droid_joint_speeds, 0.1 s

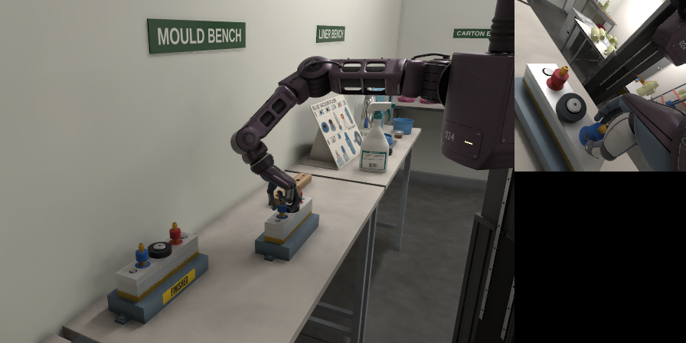R joints 93 39 -132 73 136 -81 -145, 436 -236 120, 1 5 -100, -94 34 1, 32, tips 13 17 104, 20 62 105, 5 62 105, -9 34 55, -18 33 50. Torso joints 760. Base. Camera 703 755 559, -19 -93 -32, -98 19 0

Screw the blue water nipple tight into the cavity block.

[0.32, -0.59, -0.82, 0.17, -0.02, 0.22, -1.17, 0.60, 0.000, 0.000, 0.000, 0.000, 0.000, 0.000, 0.000, 0.000, 0.000, 0.000, 0.000, 0.000, 0.000, 0.000, 0.000, 0.010, 0.000, 0.000, 0.00]
